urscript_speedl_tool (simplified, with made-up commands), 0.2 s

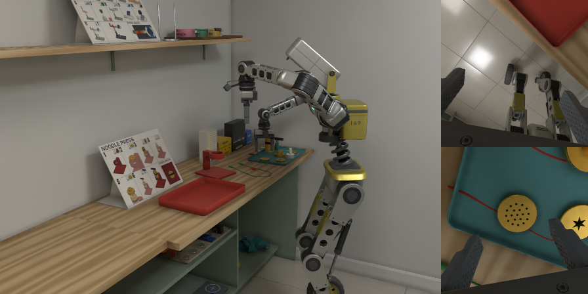R 245 687 2606, 1 100 0, 99 -1 13, 78. L 106 371 1933, 0 100 0, 4 0 100, 110. Base. Camera 757, 0 25 97, 100 1 0

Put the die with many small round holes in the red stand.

right: speedl(in_tool([0.000, 0.000, 0.088, 0.00, -0.01, 0.04]), a=5)
right: rq_move(75)
left: speedl(in_tool([0.000, 0.000, 0.000, 0.00, 0.00, 0.00]), a=5)
left: rq_move(0)
set_base([0.000, 0.000, 0.00])
